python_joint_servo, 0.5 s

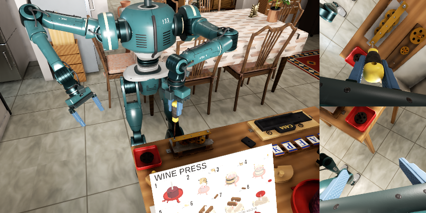R joints 8 111 -42 127 -71 23 -34, 339 -351 178, 36 37 -86, 71 -71 -1, 110. L joints 93 10 -93 78 93 -88 6, 490 -11 247, 1 0 -100, 89 46 1, 33. Torso joints 432. Base. Camera 1154 -261 816, -76 21 -61, 28 96 -1
right.servo_j([0.134, 1.934, -0.734, 2.225, -1.235, 0.399, -0.590])
right.gripper.move(0.110)
left.servo_j([1.629, 0.166, -1.626, 1.362, 1.625, -1.535, 0.103])
left.gripper.move(0.033)
torso.move(0.432)
base.move(0.000, 0.000, 0.000)

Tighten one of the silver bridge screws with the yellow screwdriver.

right.servo_j([0.139, 1.937, -0.736, 2.227, -1.229, 0.402, -0.594])
left.servo_j([1.646, 0.157, -1.647, 1.343, 1.650, -1.535, 1.220])
left.gripper.move(0.000)
torso.move(0.430)
